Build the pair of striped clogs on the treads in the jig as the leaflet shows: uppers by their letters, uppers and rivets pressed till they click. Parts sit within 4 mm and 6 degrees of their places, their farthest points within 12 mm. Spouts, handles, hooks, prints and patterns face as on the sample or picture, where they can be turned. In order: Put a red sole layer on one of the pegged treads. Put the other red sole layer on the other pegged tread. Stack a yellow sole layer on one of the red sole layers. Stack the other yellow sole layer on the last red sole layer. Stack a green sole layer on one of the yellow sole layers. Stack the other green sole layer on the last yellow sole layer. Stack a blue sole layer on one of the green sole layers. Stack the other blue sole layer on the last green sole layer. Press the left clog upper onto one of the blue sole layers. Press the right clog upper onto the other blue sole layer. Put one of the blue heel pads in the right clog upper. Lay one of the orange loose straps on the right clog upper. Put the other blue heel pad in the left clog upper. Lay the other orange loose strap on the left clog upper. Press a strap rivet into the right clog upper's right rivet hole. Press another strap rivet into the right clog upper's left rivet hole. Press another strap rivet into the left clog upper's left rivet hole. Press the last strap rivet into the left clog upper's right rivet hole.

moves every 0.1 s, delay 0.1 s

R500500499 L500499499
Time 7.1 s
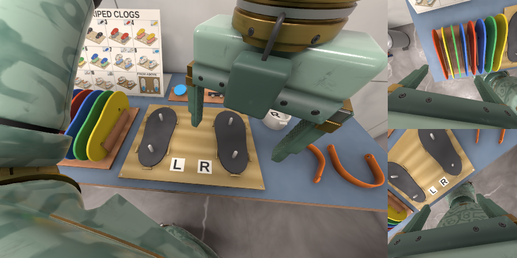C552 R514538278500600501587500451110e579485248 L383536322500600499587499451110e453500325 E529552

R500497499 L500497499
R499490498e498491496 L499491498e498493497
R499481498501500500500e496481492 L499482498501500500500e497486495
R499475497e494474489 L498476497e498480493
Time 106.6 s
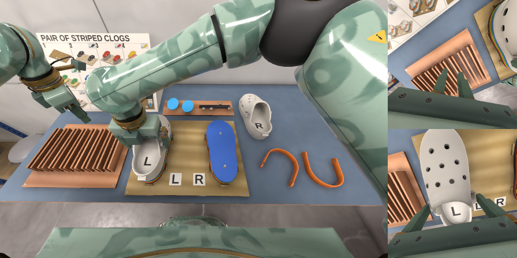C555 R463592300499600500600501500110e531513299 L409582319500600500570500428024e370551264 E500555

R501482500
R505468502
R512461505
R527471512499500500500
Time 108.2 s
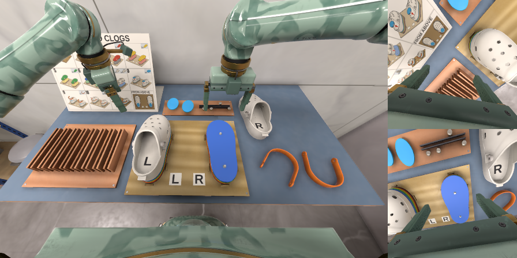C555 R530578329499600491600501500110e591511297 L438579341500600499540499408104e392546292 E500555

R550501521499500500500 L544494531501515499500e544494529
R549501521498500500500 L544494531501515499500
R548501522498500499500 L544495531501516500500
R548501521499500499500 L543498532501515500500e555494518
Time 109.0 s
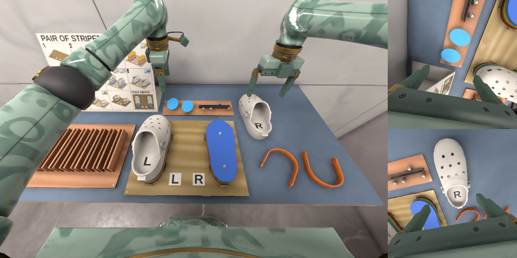C555 R567579345498599486600502500110e604518291 L472585366500600499499499400104e434546307 E500555

R502499501 L502548502501501499500
R499498499501500499500 L499537499
R499499499 L499524499
L500512500
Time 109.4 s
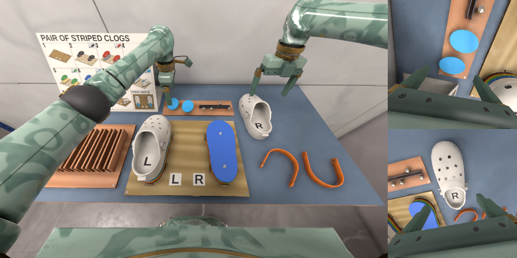C555 R568579346499599486600501500110e604518291 L473600366500600499498499400104e436553306 E500555

hold
hold
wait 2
R500506498502500500500
R501515496504500500500
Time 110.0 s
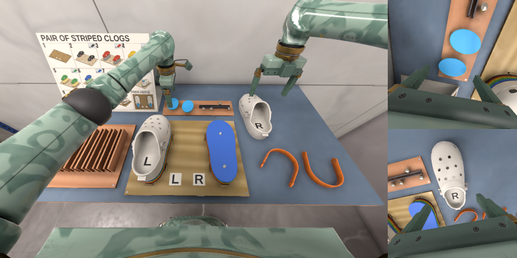C555 R568580346499599487600501500110e605519291 L473602367500600499498499400104e436555305 E500555

R502528493507500500500
R501538491510500500500
R501536493508500500500
R500531496505500500500
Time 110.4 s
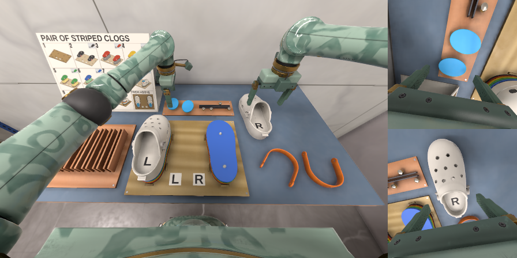C555 R569593343500600498600500500110e611526287 L473602367500600499498499400104e436555305 E500555

R500524498
R500516499
R500508499
R500502499500500500481 L500500499500500500488
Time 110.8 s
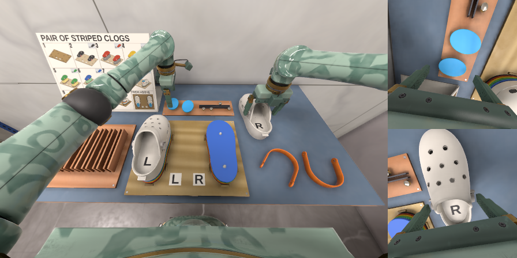C555 R569603343500600501600500500110e612530287 L473602367500600499498499400104e436555305 E500555

L500505499
L500511499
L500516499
R499499499500500500494 L501519499
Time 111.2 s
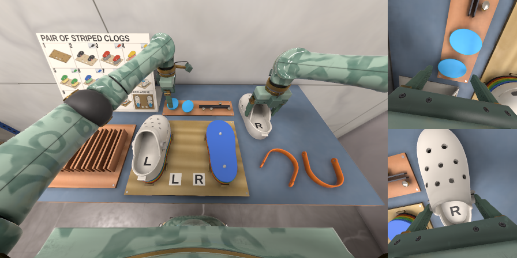C555 R569603342500600501600500500096e612530287 L473606367500600499498499400092e436557305 E500555

L500516499
R500498500 L500510499501500500500
R500491500 L500505499
R500483499 L500501499500500500486
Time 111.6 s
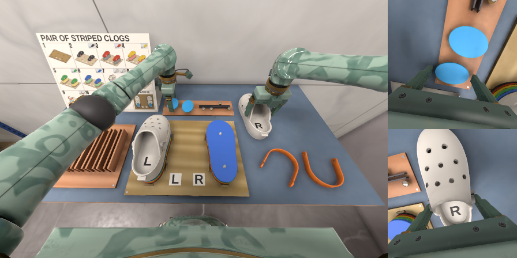C555 R569602342500600501600500500096e612529287 L473612366500600500498500400092e437560304 E500555

R498470496
R493461492
R482469481e500479496
R470483469e498483498
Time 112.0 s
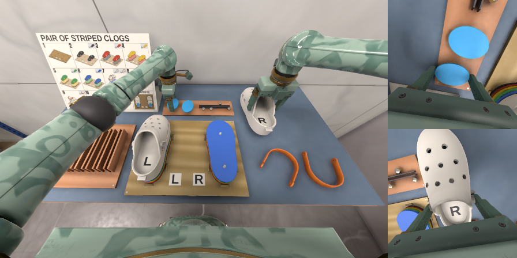C555 R566589340500600501600500500096e612522285 L473612366500600499498499400079e437560304 E500555

R465493463e497489500
R464497461499501501500e493489503 L500498500
R463499461e490490506 L500492499
R462499461 L501484497
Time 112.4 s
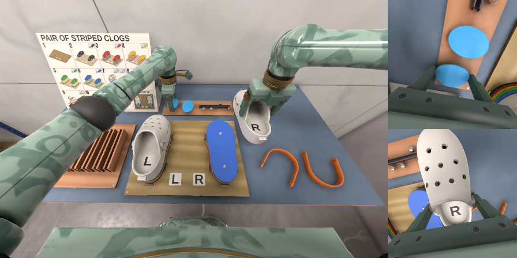C555 R551586324500600501600500499096e610517286 L473612366500600499498499400079e437559304 E500555

R462500461 L504474488500500498500
R463499462 L508466477500500497500
R464499463499500501500 L510463470500500496500
R467499465 L511462467499500496500
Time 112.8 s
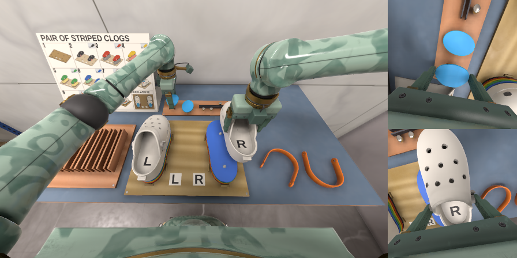C555 R535586308500600501600500499096e601512292 L476599360503600500498500400078e428558304 E500555

R475500473 L511464467499500496500
R484500483 L510467469499500496500
R493499492 L508474476498500496500
R498499497 L505484484
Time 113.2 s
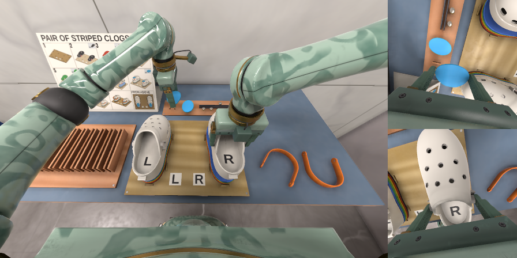C555 R525586298499600500600501499096e594509295 L480584346509600500498501400078e421551304 E500555

L503492492499500499500
hold
hold
hold
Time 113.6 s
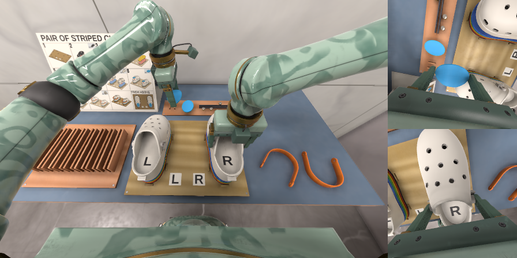C555 R525586298499600500600501499096e594509295 L481582344511599499498499400078e420550304 E500555

R500499500
R500499500498500500500
R500500501497500500500
R500501501496500500500
R501502501496501499500
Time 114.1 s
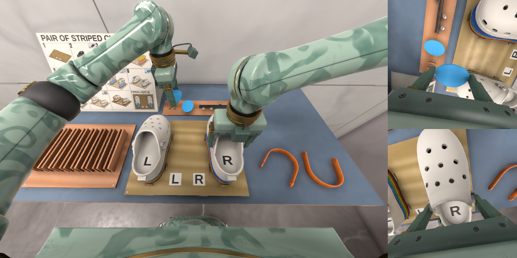C555 R525587298499600498600501499096e594510295 L481582344511599499498499400078e420550304 E500555

hold
R500501499499500500500
hold
hold
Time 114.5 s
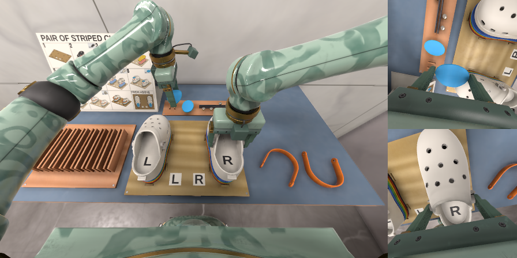C555 R525587298499600493600501499096e594511296 L481582344511599499498499400078e420550304 E500555

R500503500501500500500
R500508499502499499500
R500509499
R500508499
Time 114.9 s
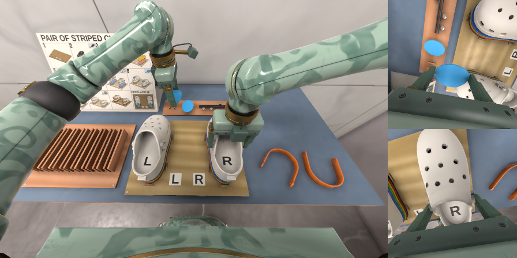C555 R525590298500600495600500499096e593512296 L481582344511599499498499400078e420550304 E500555

R500508499
R500510500
R500511501
R500509499
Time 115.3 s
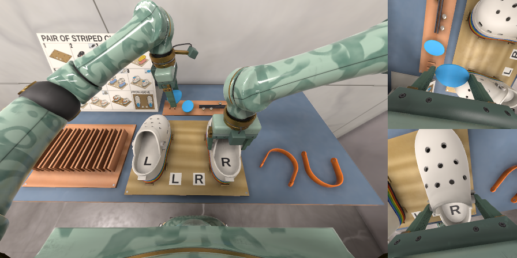C555 R525593299500600496600500499096e593514297 L481582344511599499498499400078e420550304 E500555

R500512498
R500515499
R500516498
hold
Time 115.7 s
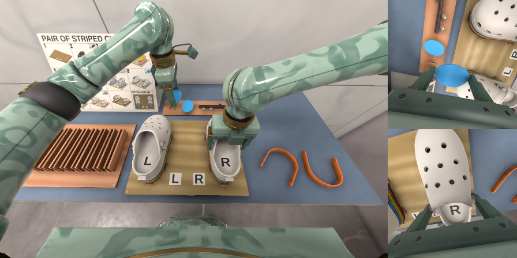C555 R525593299500600496600500499096e592514298 L481582344511599499498499400078e420550305 E500555

hold
R500513498
R500510498
R500506498
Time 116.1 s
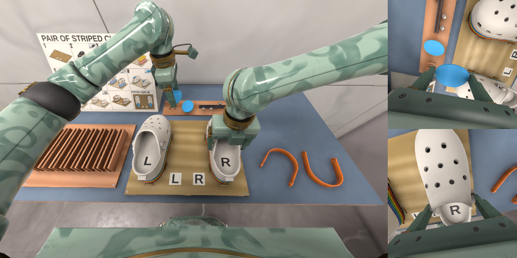C555 R525593299500600496600500499096e592514298 L481582344511599499498499400078e420550305 E500555

R500502498
R500498498
R500496498
R500495498
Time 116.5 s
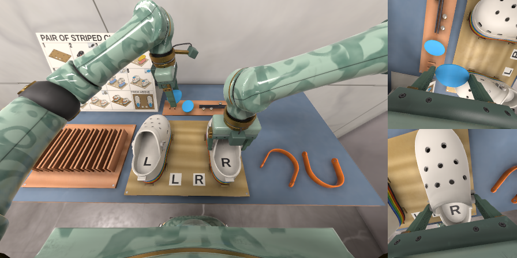C555 R525592298500600496600500499096e593513297 L481581343511599499498499400078e420550304 E500555

hold
hold
hold
R500501499
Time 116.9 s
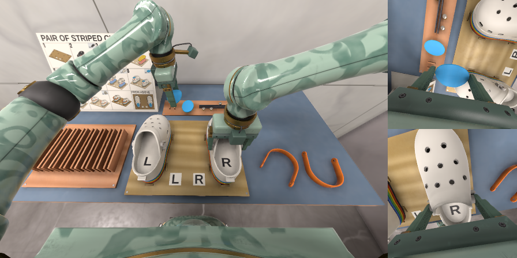C555 R525592298500600495600500499096e593513297 L481581344511599499498499400078e420550304 E500555

R499502499501499500500
R499502498
R500502498501500500514
hold
hold
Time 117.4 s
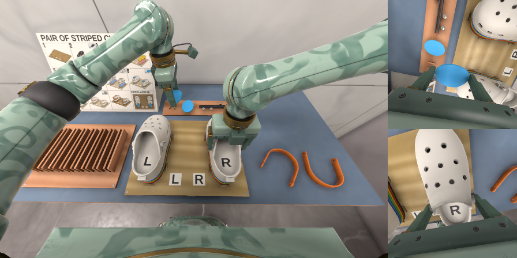C555 R525592298500600495600500500110e592514297 L481582344511599499498499400078e420550304 E500555

hold
hold
hold
R500498500
R500491500
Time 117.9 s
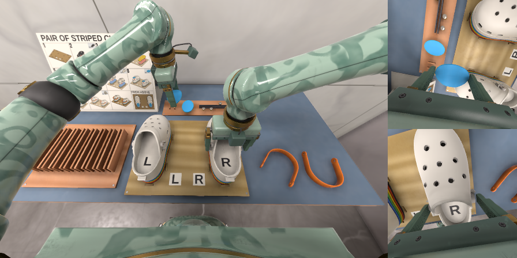C555 R525592298500600495600500500110e593513297 L481581344511599499498499400078e420550304 E500555

R500482499
R500468499
R502457500
R514460499500501500500
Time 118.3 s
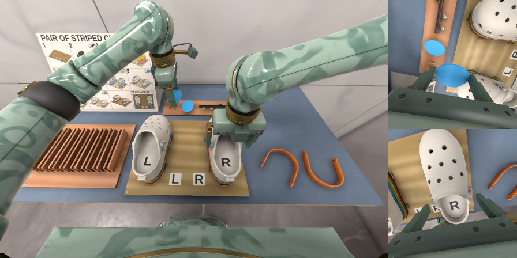C555 R525582298500600496600500500110e594505293 L481582344511599499498499400078e420550304 E500555

R528474499500503500460
R541494499500504500460
R549510498501505500460
R552517497501505500460
